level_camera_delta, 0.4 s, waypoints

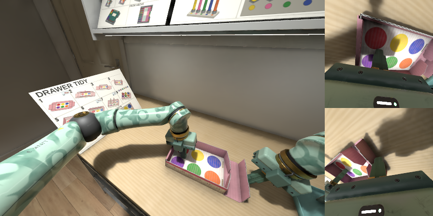R 298 404 173, -30 94 15, 64 32 -70, 0. L 91 424 276, 20 98 -7, 88 -21 -41, 0. Base. Camera 1238, 0 55 83, 100 0 0

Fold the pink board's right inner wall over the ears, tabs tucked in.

R498515502515471503500 L500508499500501500501 B500500500
